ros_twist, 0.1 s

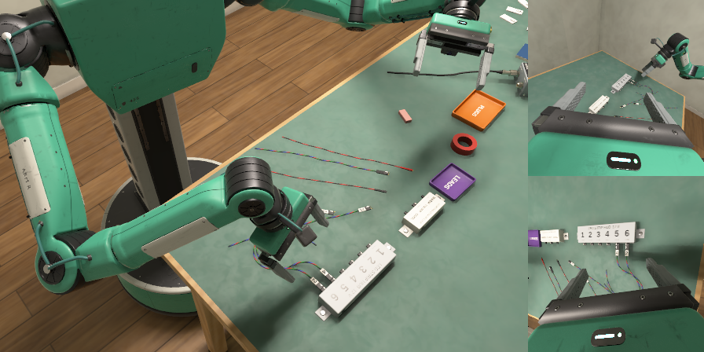R 614 32 112, 26 38 -89, 34 -90 -28, 110. L 537 427 275, 58 -74 -34, -77 -63 6, 110. Camera 913 -260 840, -51 35 -78, 56 83 0

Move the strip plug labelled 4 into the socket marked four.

right_twist: {linear: {x: 0.011, y: 0.074, z: -0.042}, angular: {x: -0.57, y: -0.07, z: -0.38}}
right_gripper: {position: 0.110}
left_twist: {linear: {x: 0.000, y: 0.000, z: 0.000}, angular: {x: 0.00, y: 0.00, z: 0.00}}
left_gripper: {position: 0.110}
